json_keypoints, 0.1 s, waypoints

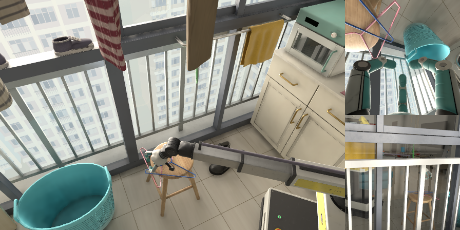R 1008 90 635, 53 5 -85, 59 70 40, 31, tips 0 -23 133, 20 12 133, -20 12 133. Camera 640 721 1768, 24 -65 -72, -94 -35 0
{"arm": {"points": [945.2, 84.1, 737.2, 993.4, 71.8, 625.0, 1023.4, 107.7, 645.7], "thumb": [0.0, -23.3, 132.7], "index": [20.5, 12.0, 132.9], "middle": [-20.5, 12.0, 132.7]}}

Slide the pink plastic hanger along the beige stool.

{"arm": {"points": [943.7, 83.6, 698.2, 993.6, 71.7, 586.6, 1023.6, 107.9, 608.1], "thumb": [0.0, -23.7, 132.4], "index": [20.9, 12.0, 132.4], "middle": [-20.6, 11.7, 132.8]}}
